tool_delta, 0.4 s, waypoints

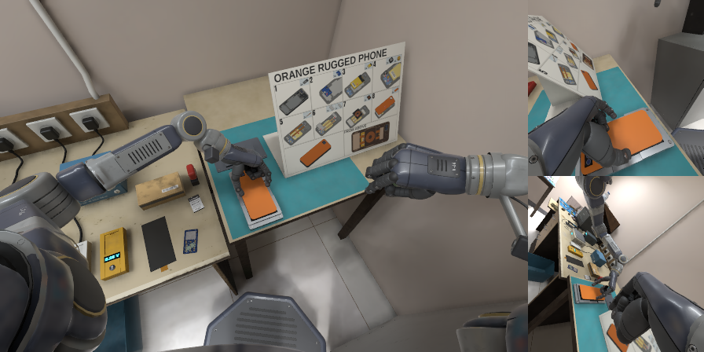R 204 381 226, -37 89 27, -88 -43 20, 0, tips 21 44 80, 17 48 124, 6 43 74, -10 40 66, -22 39 60. L -27 556 335, 17 91 -39, -93 1 -38, 41, tips 15 -8 124, 15 -85 125, 6 -43 74, -10 -40 65, -21 -39 59. Base. Head 6 56. Camera 603, 0 83 56, 100 0 0

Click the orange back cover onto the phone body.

R500500500t500500500i500500500m500499500r500500500l500500500 L503502495500500500502t500504500i500496500m500500500r500500500l500500500 B500500500 E499500
